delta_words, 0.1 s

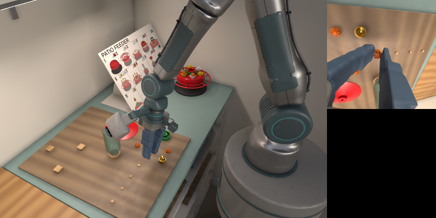R -63 625 568, -17 96 -20, -62 -26 -74, 16. Base. Camera 694, -1 61 79, 100 1 0

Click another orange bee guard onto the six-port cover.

R right 30 up 11 away 60 tipaway 1 cw 10 tipright 1 close 1 B500500500
